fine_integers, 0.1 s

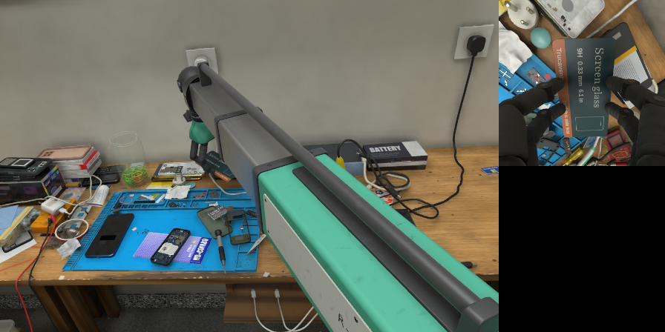R 398 -788 87, -6 -13 -99, -67 -73 13, 49, tips 18 -28 146, 18 37 147, -18 37 147, -18 -29 146. Camera 196 73 603, 11 -84 -53, -99 -7 -10
39821,-78827,8747,27968,-10814,-72,4896,1842,-2803,14645,1842,3692,14679,-1842,3735,14678,-1842,-2946,14631

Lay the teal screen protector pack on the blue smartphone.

44659,-75133,8691,27304,-13077,97,3389,1843,-1945,14420,1842,2511,14502,-1842,2524,14484,-1842,-1885,14409
